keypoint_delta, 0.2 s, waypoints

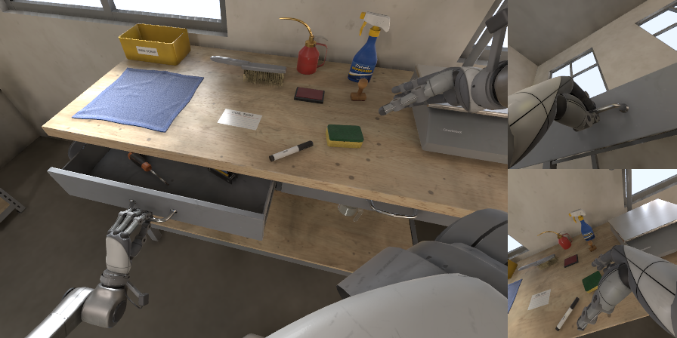R 276 293 433, -70 62 36, 61 26 75, 104, tips 9 -10 133, 25 112 135, 7 113 135, -11 113 131. L -293 623 354, 35 15 93, 14 97 -21, 0, tips 18 -48 133, 22 -59 135, 6 -59 135, -11 -69 131. Camera 668, 0 76 65, 100 0 0

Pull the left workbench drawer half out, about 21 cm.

R500500499500500501500499501 L492499471501497500501497500t504468482i500519491m500509495r500504499
